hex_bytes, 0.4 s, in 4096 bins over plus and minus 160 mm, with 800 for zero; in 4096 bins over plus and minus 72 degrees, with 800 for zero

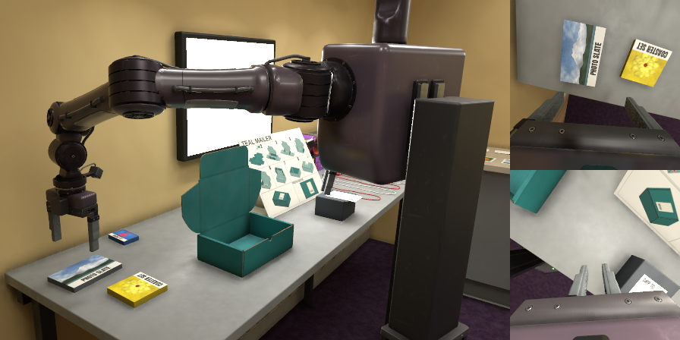R 248 419 1365, -17 98 1, -13 -3 99, 24. L -407 424 924, 0 100 0, 91 0 -42, 107. Base. Camera 1474, 1 25 97, 100 -3 0

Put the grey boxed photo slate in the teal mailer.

7F57FB7FB800800800C8080080F7F680080080006C8B683276F
